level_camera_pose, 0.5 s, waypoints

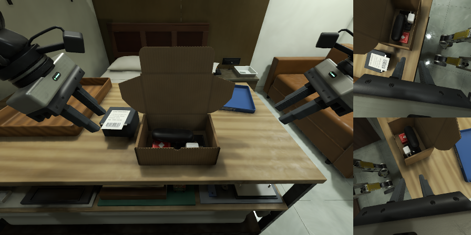R 256 215 290, -53 82 21, 23 -10 97, 36. L -174 204 253, 37 91 21, 2 21 -98, 35. Base. Head 2 39. Camera 1286, 0 62 78, 100 0 0
R564554323447582521523490597036 L457551313537591521502521402035 B500500500 E500500

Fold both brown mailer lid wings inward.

R549550328464592515505485599036 L456551313 E501500
